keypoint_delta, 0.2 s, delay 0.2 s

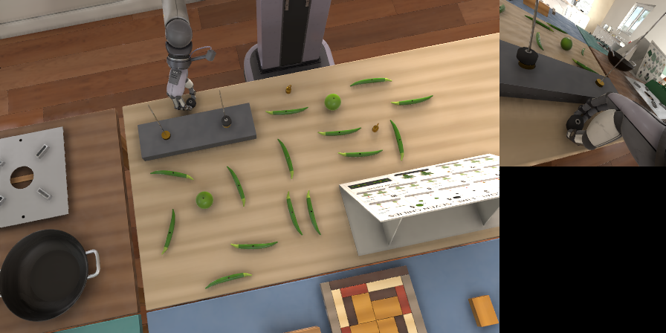R -211 1094 550, 23 96 -13, -48 0 -88, 20, tips 13 21 105, 20 54 106, 5 53 105, -8 34 53. Base. Camera 1109, -3 95 31, 100 3 0

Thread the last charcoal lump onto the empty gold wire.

R493476496494501487508501513t500508498i499493498m500496499r500500497 B500500500
